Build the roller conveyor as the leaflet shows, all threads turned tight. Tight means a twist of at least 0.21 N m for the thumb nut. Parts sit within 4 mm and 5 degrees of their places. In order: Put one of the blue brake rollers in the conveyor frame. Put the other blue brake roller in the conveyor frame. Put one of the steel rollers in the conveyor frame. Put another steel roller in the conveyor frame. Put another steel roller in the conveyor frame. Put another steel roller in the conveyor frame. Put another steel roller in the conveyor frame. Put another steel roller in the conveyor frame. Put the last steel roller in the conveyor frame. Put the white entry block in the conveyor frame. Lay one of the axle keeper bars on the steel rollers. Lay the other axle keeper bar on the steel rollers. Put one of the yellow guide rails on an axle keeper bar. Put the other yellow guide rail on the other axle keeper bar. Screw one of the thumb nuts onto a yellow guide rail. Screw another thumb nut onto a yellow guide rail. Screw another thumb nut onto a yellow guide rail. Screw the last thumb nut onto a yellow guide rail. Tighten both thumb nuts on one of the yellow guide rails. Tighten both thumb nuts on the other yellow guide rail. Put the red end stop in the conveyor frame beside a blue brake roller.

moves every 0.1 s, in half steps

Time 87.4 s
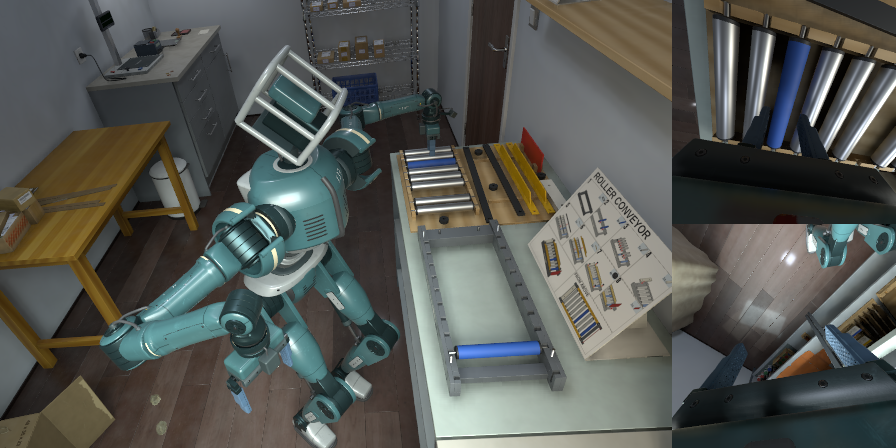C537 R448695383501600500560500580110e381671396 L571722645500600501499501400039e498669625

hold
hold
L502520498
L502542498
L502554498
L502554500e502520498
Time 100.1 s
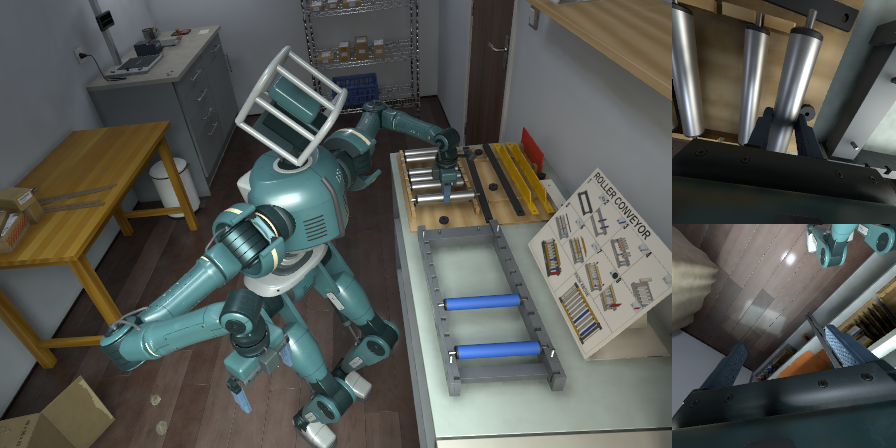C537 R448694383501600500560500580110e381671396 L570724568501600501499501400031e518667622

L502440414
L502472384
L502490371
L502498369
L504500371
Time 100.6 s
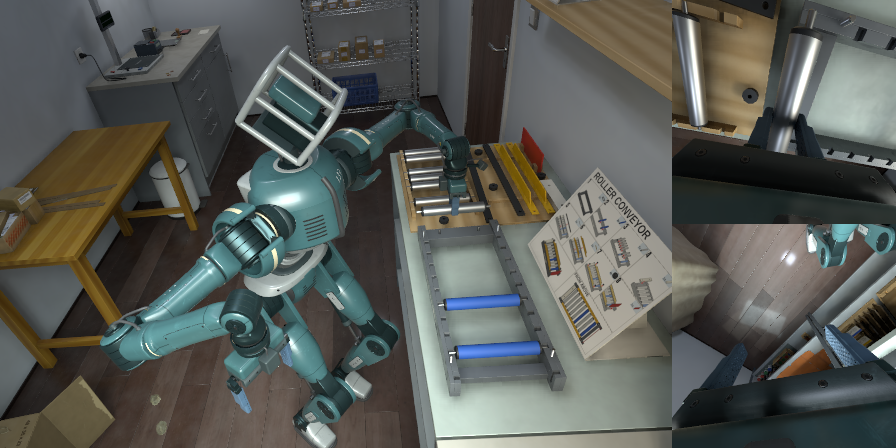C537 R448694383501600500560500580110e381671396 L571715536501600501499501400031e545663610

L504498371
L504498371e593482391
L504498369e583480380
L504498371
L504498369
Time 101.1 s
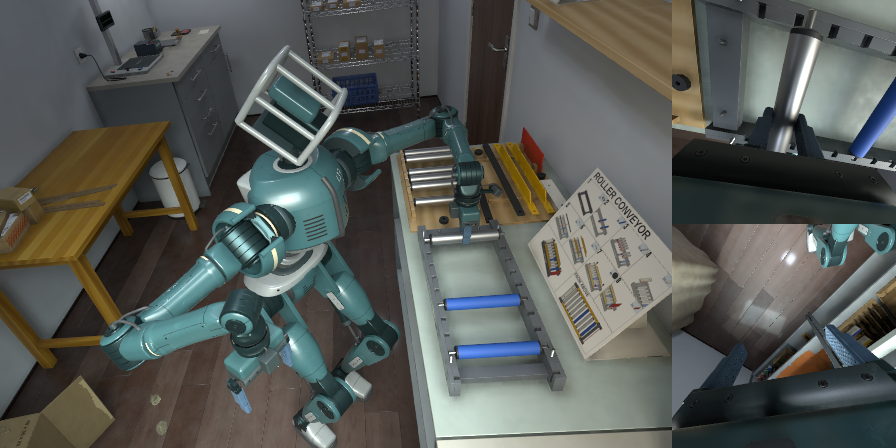C537 R448694383501600500560500580110e381671396 L572716505501600501499501400031e569659580

L504498371
L504498369
L504498371
L504498369e506492371
L506498369e494492373
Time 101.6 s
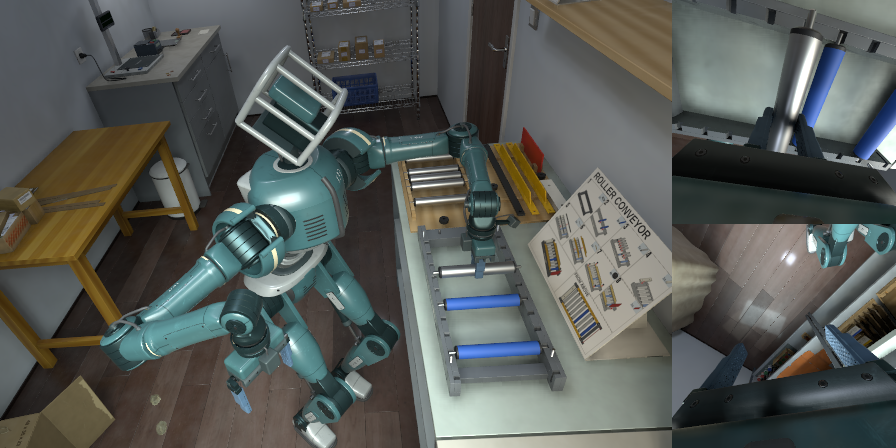C537 R448695383501600500560500580110e381671396 L572716467501600501499501400031e576658546

L506498369
L506498371498500500500
L506504381
L507512395
L506522422
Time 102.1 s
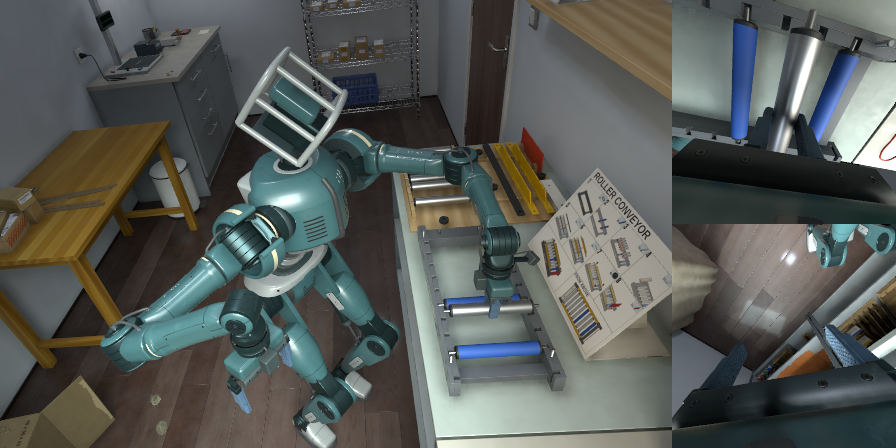C537 R448694383501600500560500580110e381671396 L573718436500600501499501400031e568659513

L506528454
L506524480
L506512497
hold
hold
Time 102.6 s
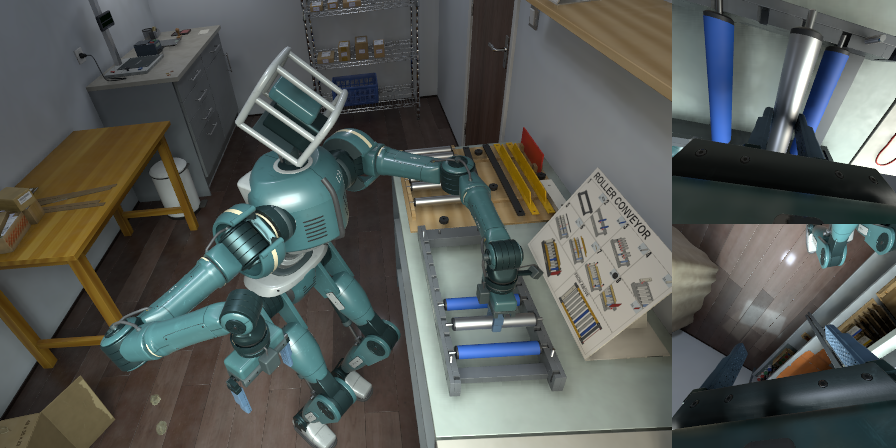C537 R448695383501600500560500580110e381671396 L573722432501600500499500400031e565662507

L500498500
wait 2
L500514500
L498532500500500498500
L498542500
L500538500
L500530500
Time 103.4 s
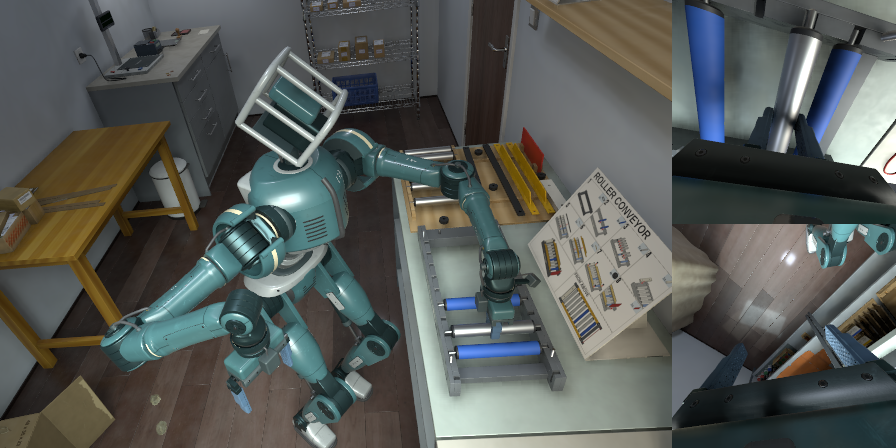C537 R448695383501600500560500580110e381671396 L573729432501600500499500400031e565666507

L500522500
hold
L500502500
hold
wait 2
L500502500502500500510
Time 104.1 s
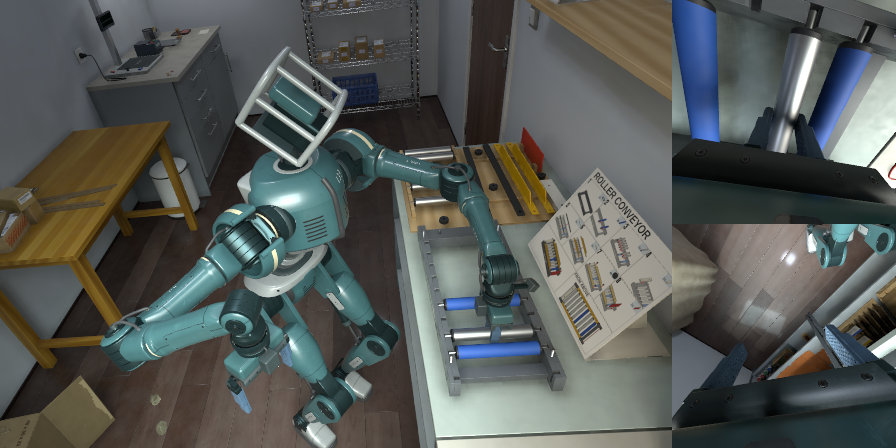C537 R448695383501600500560500580110e381671396 L573732432501600500499500400031e565667506

L500502500502500500508
hold
hold
L500486502
L500462500498500500500
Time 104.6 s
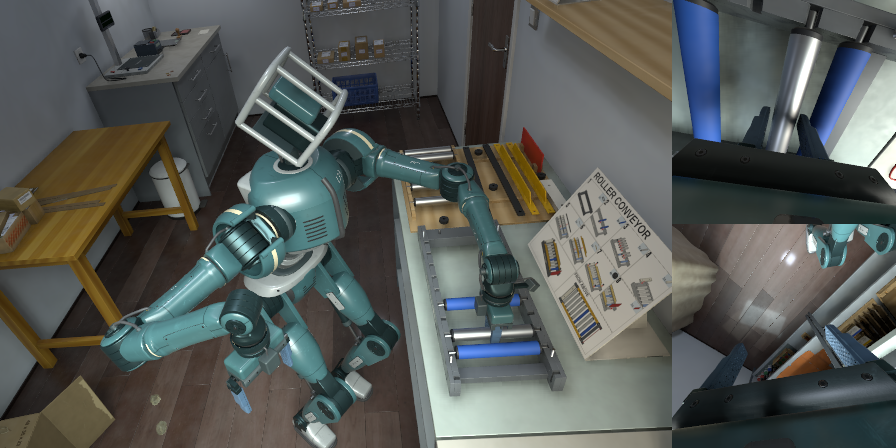C537 R448695383501600500560500580110e381671396 L573731432501600501499501400039e564667506

L500438512
L498424535
L498434565
L498462598
L498488620
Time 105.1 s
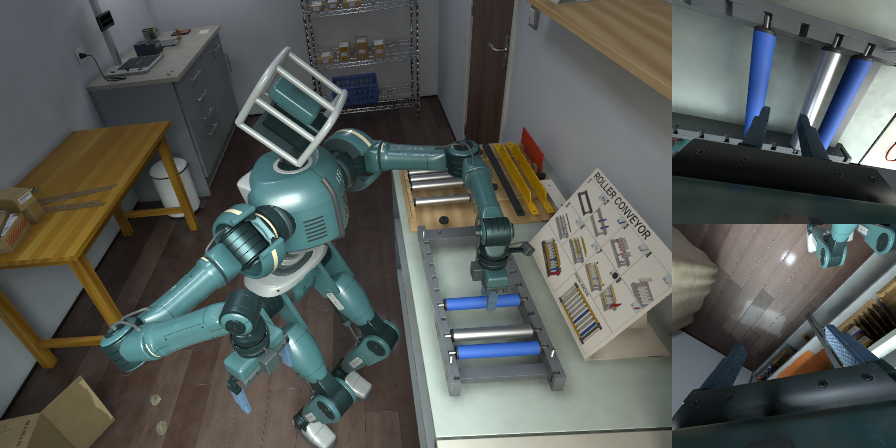C537 R448695383501600500560500580110e381671396 L573716448502600500499500400039e571659521

L498498629
L496502629
L495502627502500502500
L497502627e498498620
L497502625e487494625
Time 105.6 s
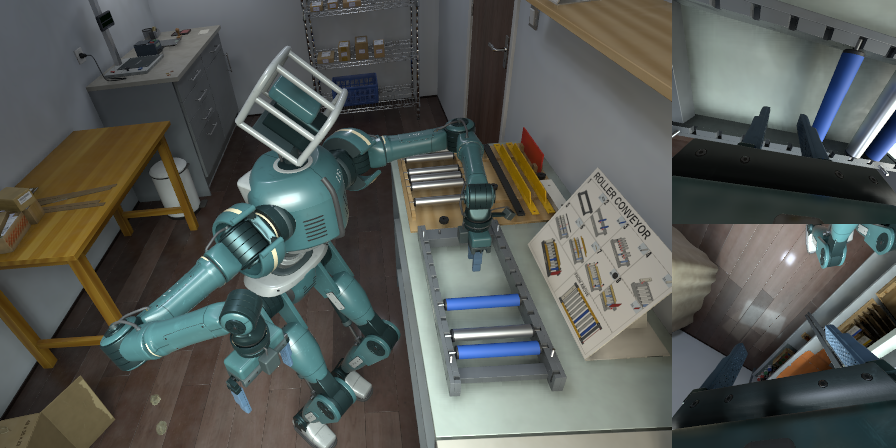C537 R448694383501600500560500580110e381671396 L572716482502600500499500400039e576658554

L497502627
L498502629
L498500629
L498502629
L497502627
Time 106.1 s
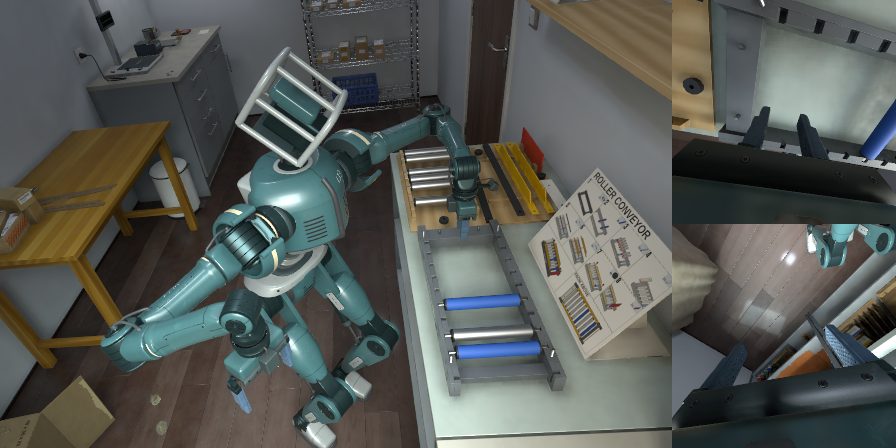C537 R448694383501600500560500580110e381671396 L572716515502600500499500400039e565660587

L497500625
L497502627
L497502625
L497500625
L497500627
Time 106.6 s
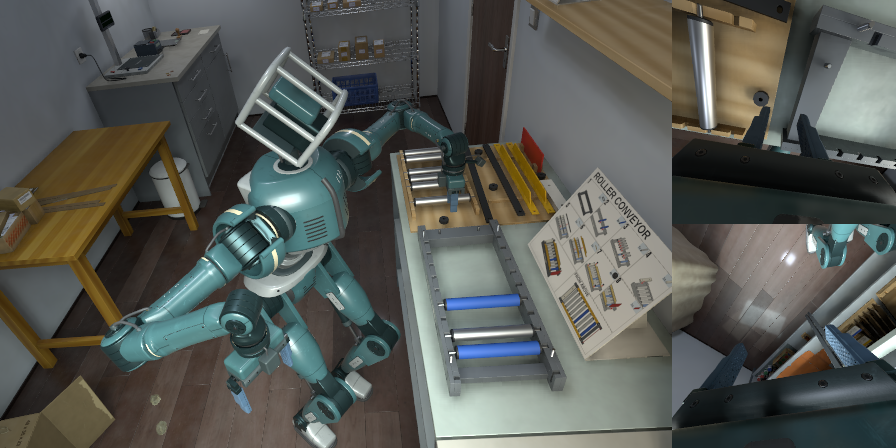C537 R448695383501600500560500580110e381671396 L571716549501600500499500400039e539665614

L497502625
L499502624e390514541
L500506616e402516529
L498514598e424510516
L499522571e445508510
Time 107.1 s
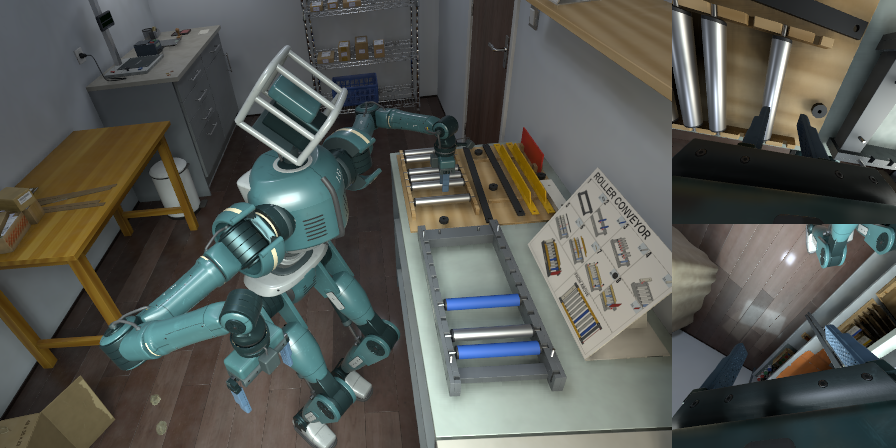C537 R448694383501600500560500580110e381671396 L570717576501600501499501400039e512668624

L500528543e467504506
L500524520
hold
hold
hold
hold
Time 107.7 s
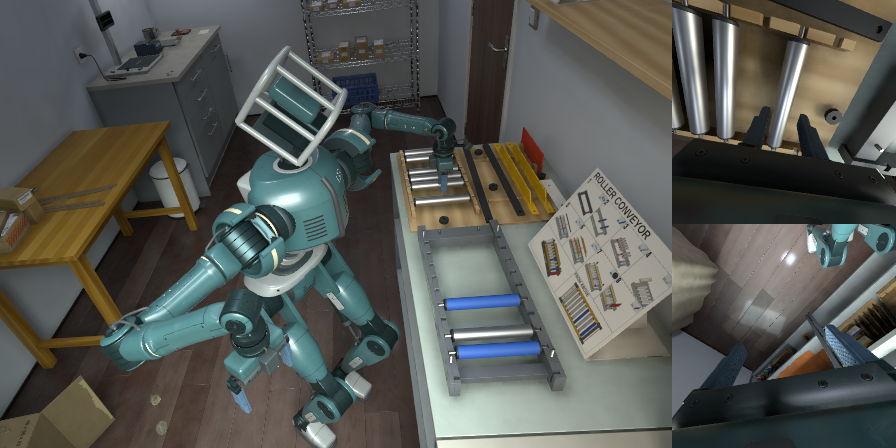C537 R448694383501600500560500580110e381671396 L570722582501600501499501400039e507669624

hold
L502522500
L502544500
L500556500500500498500
L500554500e498506500
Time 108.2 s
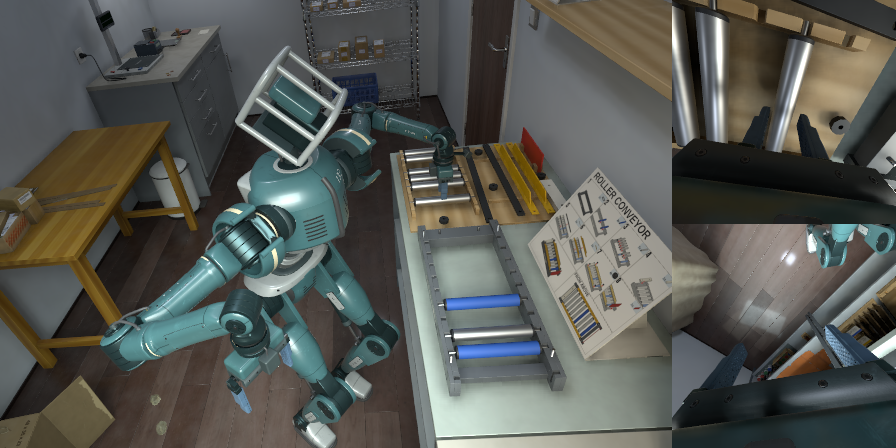C537 R448694383501600500560500580110e381671396 L570731582501600501499501400039e508668624

L500544500
L500532500
L500518500
L500506500
hold
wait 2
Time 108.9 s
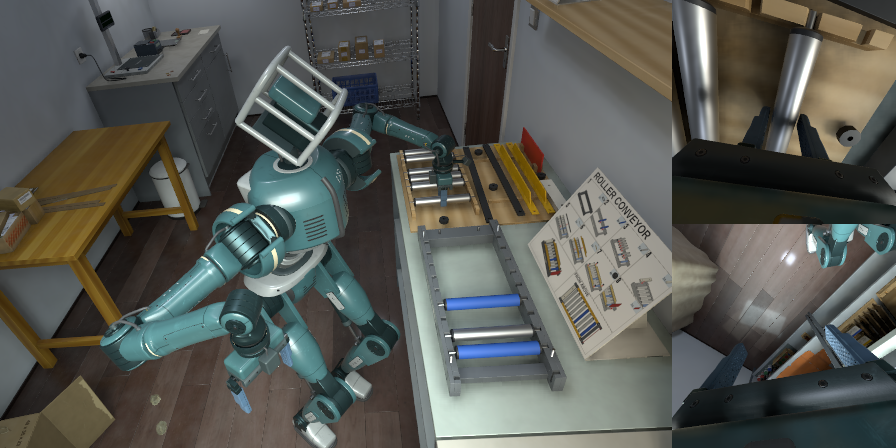C537 R448695383501600500560500580110e381671396 L570737582502600501499501400039e509669624

L500500500500500500461
hold
hold
hold
L500486500
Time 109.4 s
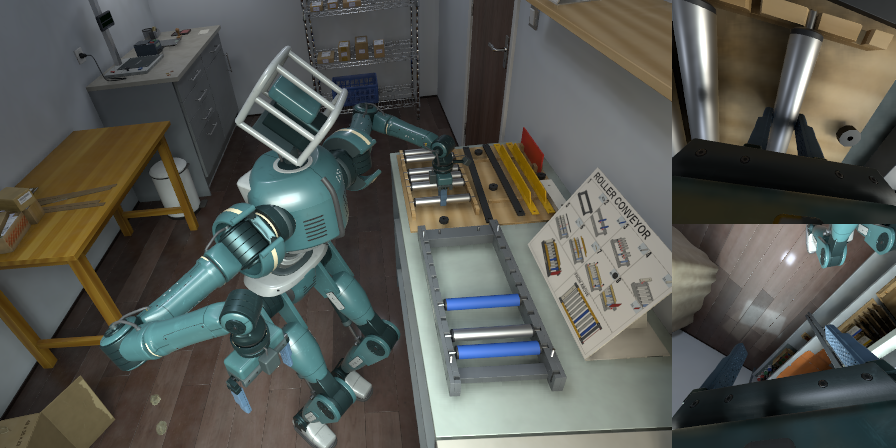C537 R448695383501600500560500580110e381671396 L570737582502600501499501400031e509669624

L500460500
L501430494
L501406484e506506499
L500412455
L502440414
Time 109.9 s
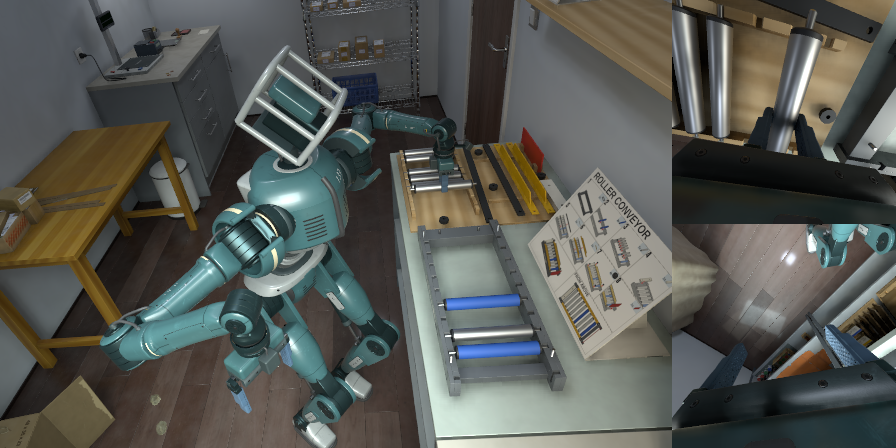C537 R448694383501600500560500580110e381671396 L571721580502600501499501400031e510669624

L502470384
L504488371
L502498371
L504500369
L504500369
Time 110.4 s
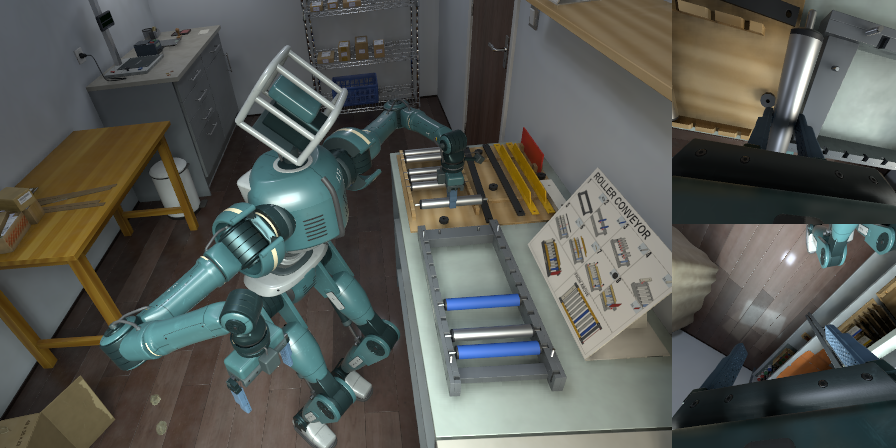C537 R448694383501600500560500580110e381671396 L571715545502600501499501400031e539664613

L504498369
L502498369
Re498500500 L504498369e595480386
L504498369e581478379
L504498369
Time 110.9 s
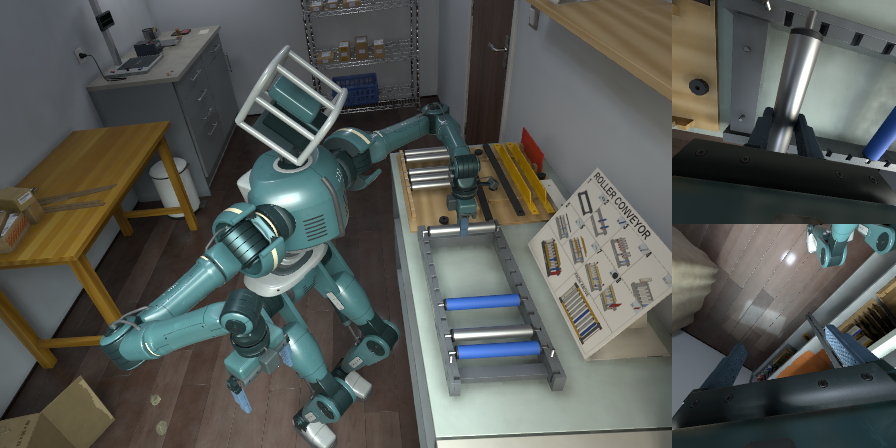C537 R448694383501600500560500580110e381671396 L572716514502600501499501400031e566659585

L502500371
L504498369
L506498369
L506498369e516494369
L506498369e504494369
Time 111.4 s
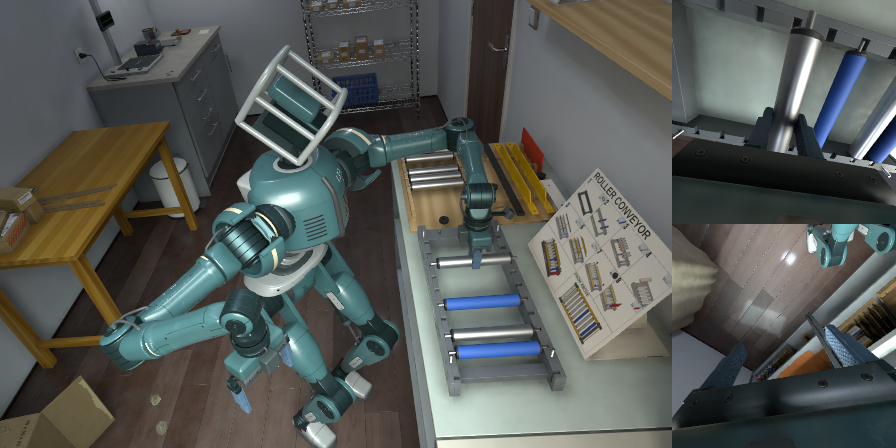C537 R448694383501600500560500580110e381670396 L572716476501600501499501400031e576658551

L504498371e492496373
L506504381e484504383
L507512395e478510396
L506522424e480514424
L504530457e486514460
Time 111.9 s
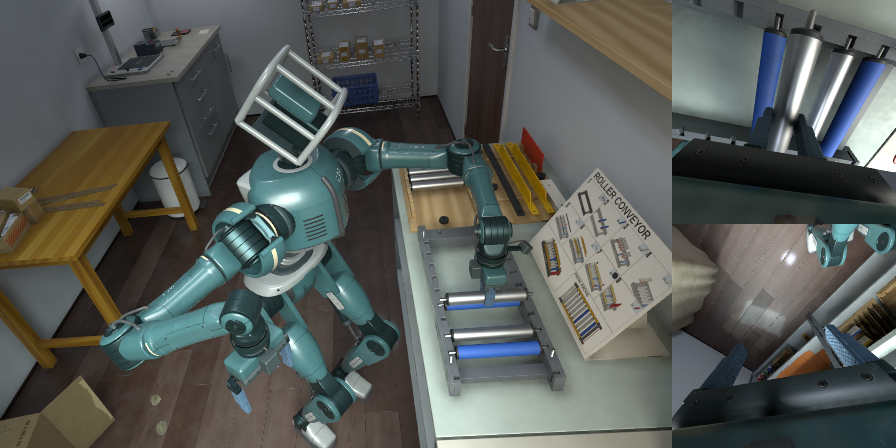C537 R448695383501600500560500580110e381671396 L573718448501600501499501400031e572659522

L505524481
hold
L502500500
hold
hold
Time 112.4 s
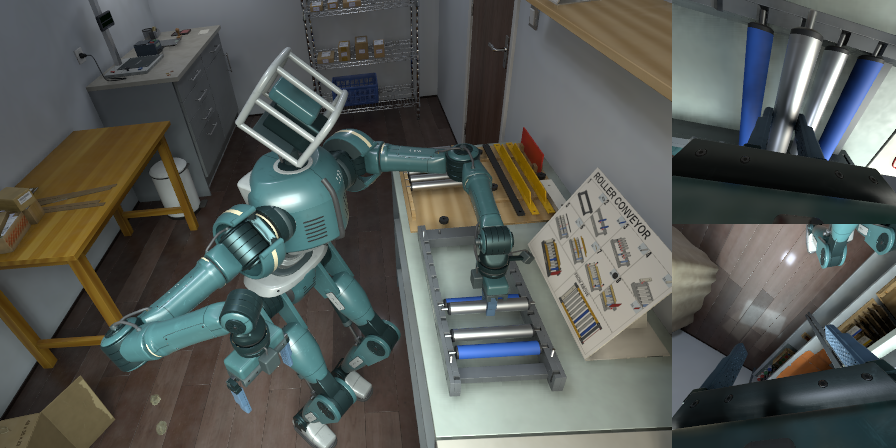C537 R448694383501600500560500580110e381671396 L573722444502600500499500400031e571661520

hold
hold
hold
L502498502
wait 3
L498514500
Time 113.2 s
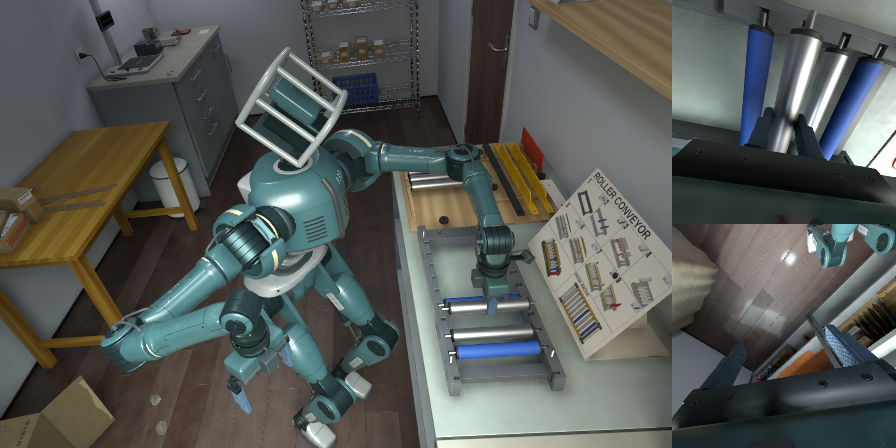C537 R448695383501600500560500580110e381671396 L573722445502600500499500400031e571661520

L498530500
L498540500
L498538500
L498530500
L500522500
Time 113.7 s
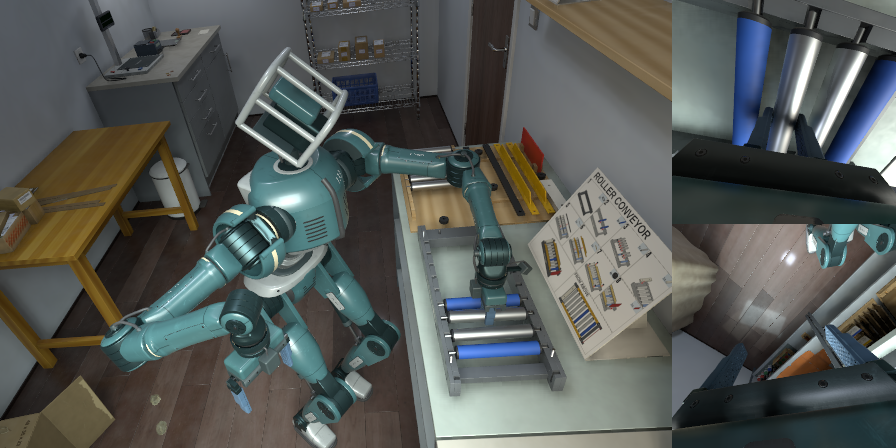C537 R448694383501600500560500580110e381671396 L573731445502600500499500400031e571665519

L500512500
hold
hold
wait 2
L500500500500500502510
L500500500500500502508
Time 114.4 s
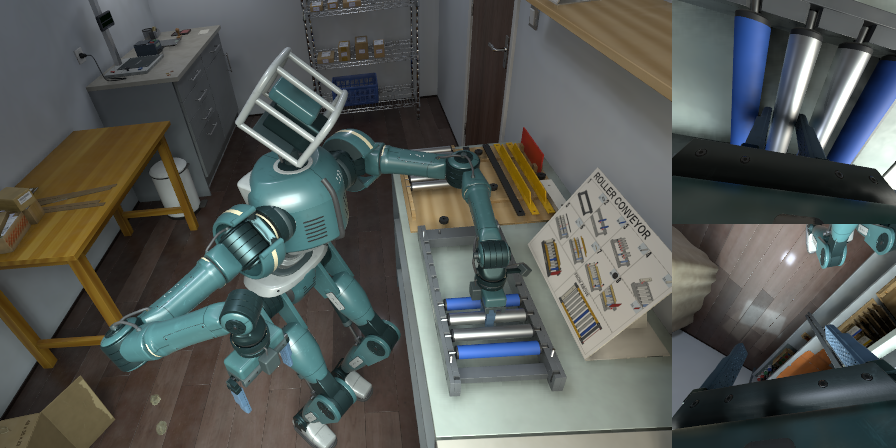C537 R448695383501600500560500580110e381671396 L573732445502600500499500400039e571666519

hold
hold
L500488500
L500464500
L500438512
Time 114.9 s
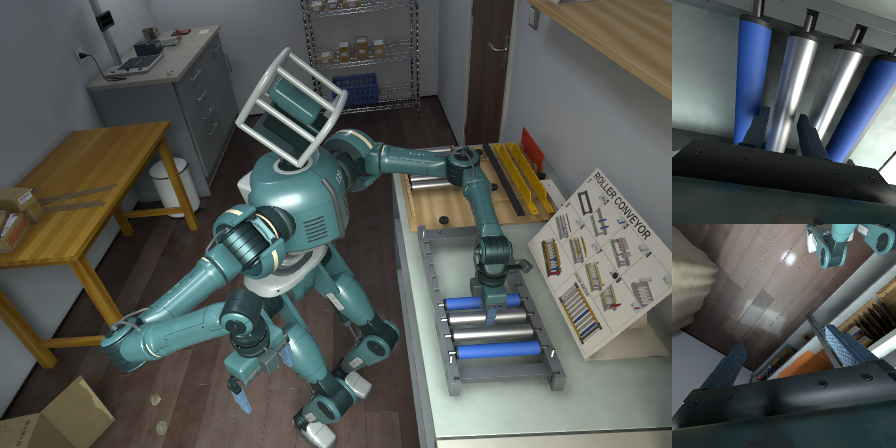C537 R448695383501600500560500580110e381671396 L573727445502600500499500400039e571664519

L498424535
L498434565
L498462598
L498488620500500500500
L497498627
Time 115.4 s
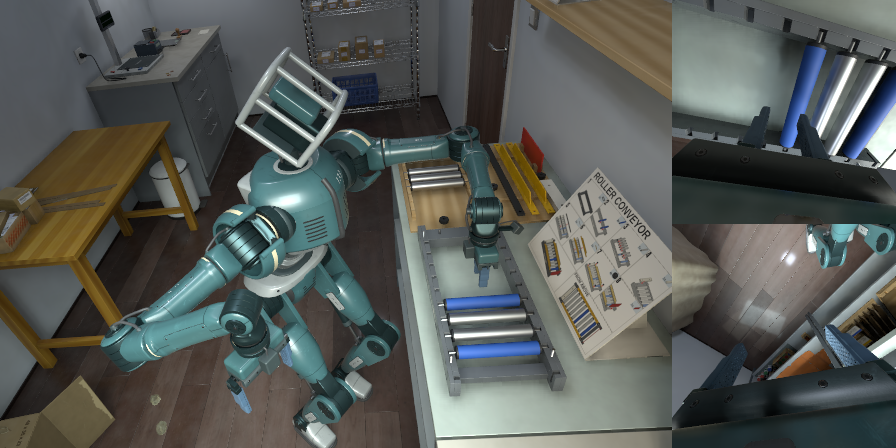C537 R448695383501600500560500580110e381671396 L573716467503600500499500400039e576658540

L495502627
L495502627
L498502629502500502500e478498622
L498502629
L497502625
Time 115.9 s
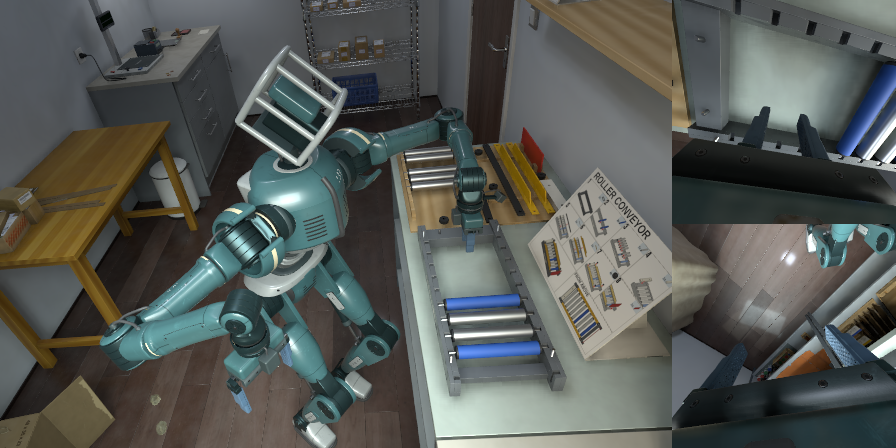C537 R448695383501600500560500580110e381671396 L572716501502600500499500400039e572658573

L497502627
L497500627
L497502627
L497502627
L499500624
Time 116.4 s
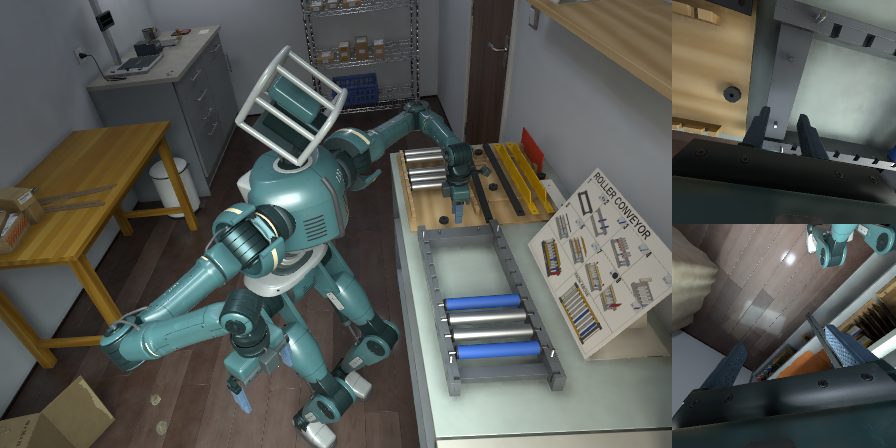C537 R448695383501600500560500580110e381671396 L572716534502600500499500400039e552662604

L499500624
L497500625e387520568
L497502627500500502500e388522554
L497502625e392520541
L499500624e396516532
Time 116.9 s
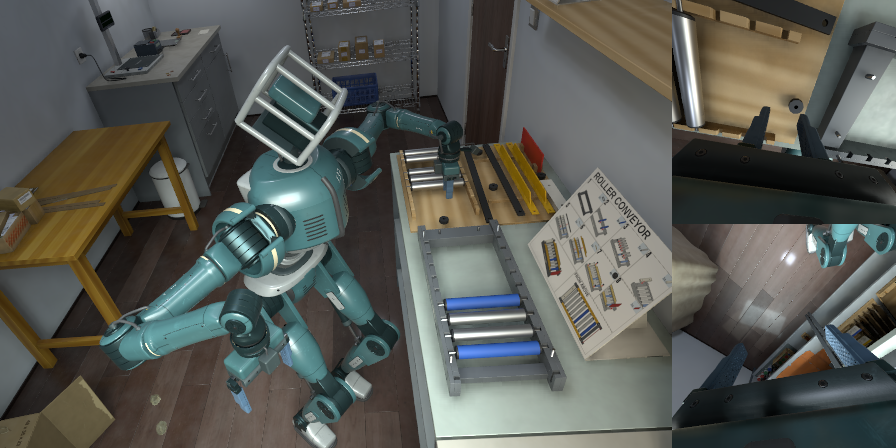C537 R448694383501600500560500580110e381671396 L571716567501600500499500400039e522667621

L499500624e404512522
L497500625e415508514
L497502625e428506507
L500506616e445506502
L500514598
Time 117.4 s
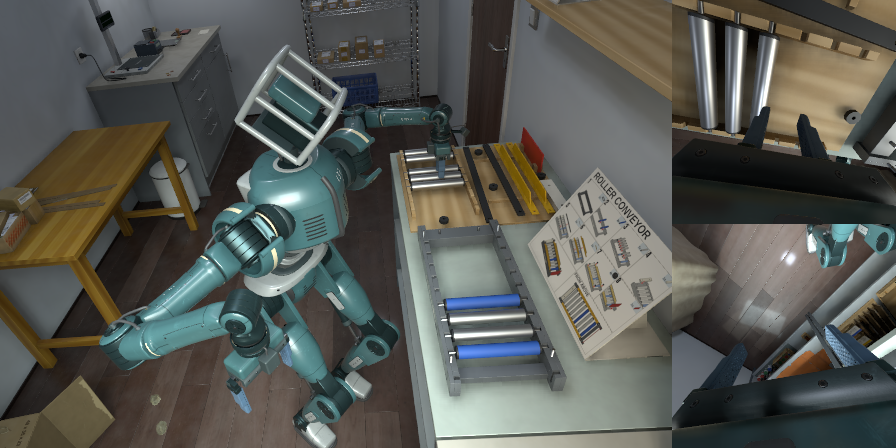C537 R448694383501600500560500580110e381670396 L571717599501600501499501400039e501670625

L500522573
L500528543
L499524518
hold
hold
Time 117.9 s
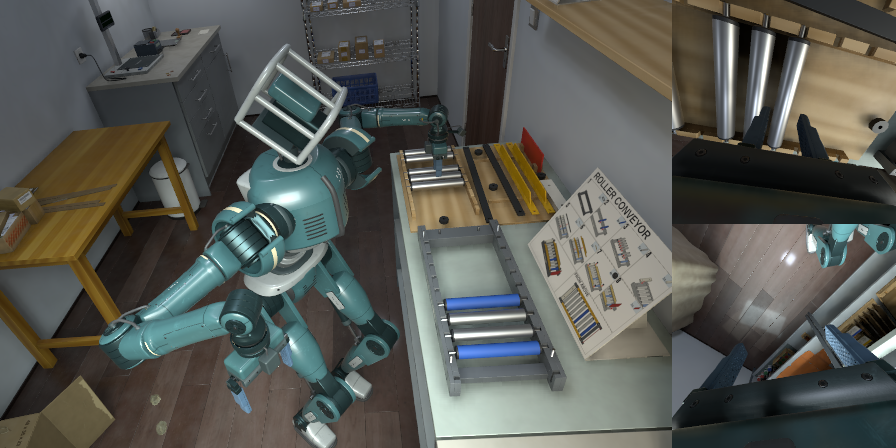C537 R448695383501600500560500580110e380670396 L570722608500600501499501400039e497670624

hold
hold
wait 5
L502522498
L502544500e500512500
L500556500e500512500
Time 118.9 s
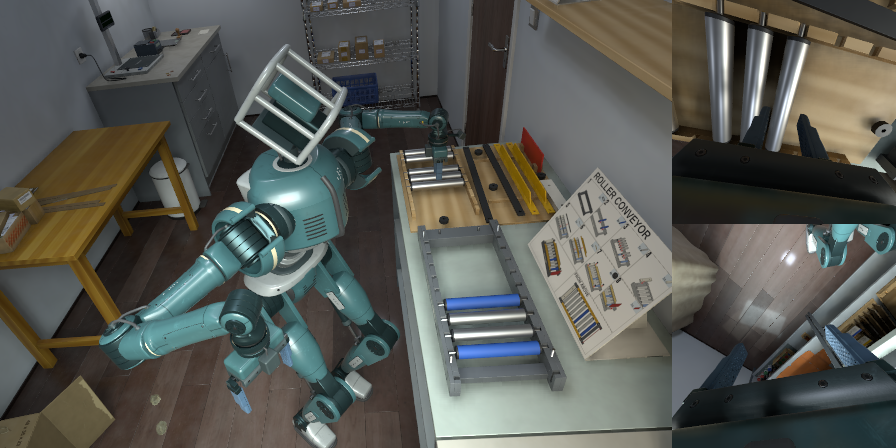C537 R448695383501600500560500580110e381670396 L571725607501600501499501400039e497671624

L500554500e500510500
L500546500e502504500
L500534500e504504499
L500518500e500502500
Le498506498
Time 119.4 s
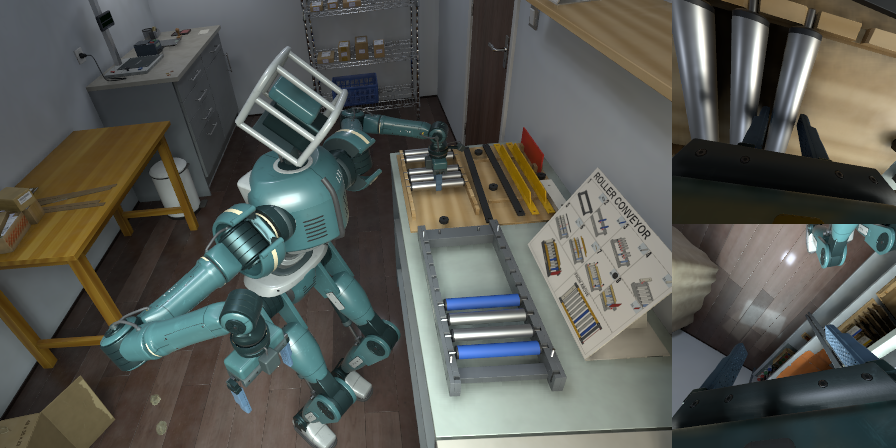C537 R448694383501600500560500580110e381671396 L571737607501600501499501400039e498672624

hold
hold
hold
hold
L500498500500500500461
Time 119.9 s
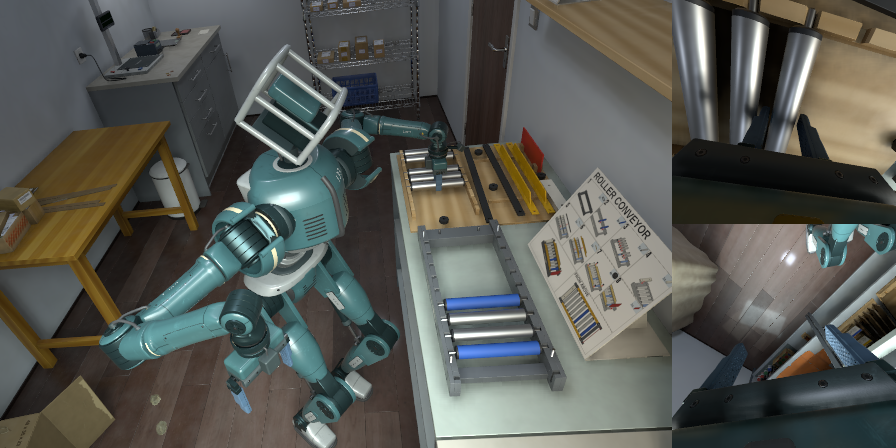C537 R448695383501600500560500580110e381670396 L571737607501600501499501400039e497673624

hold
L500500500
hold
L500496500
L500474500
L502446498
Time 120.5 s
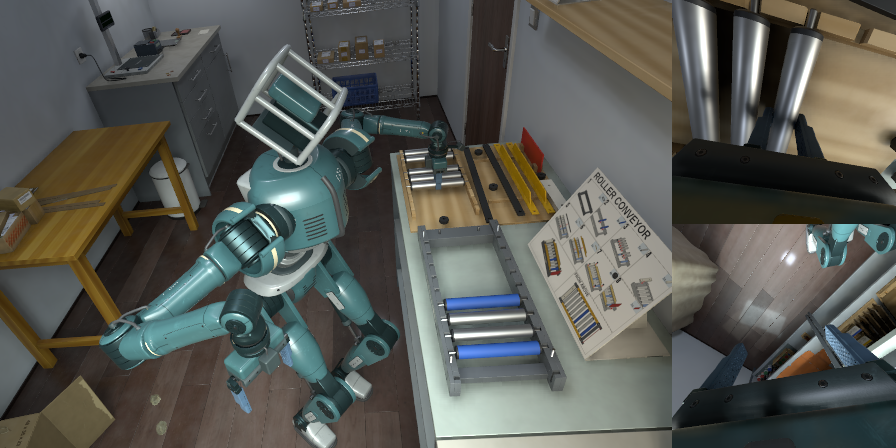C537 R448694383501600500560500580110e381670396 L571735607501600501499501400031e497672624

L500418490e500488502
L499404474e509488502
L502424433e529492501
L503456396e547494499
L503480377e562492496
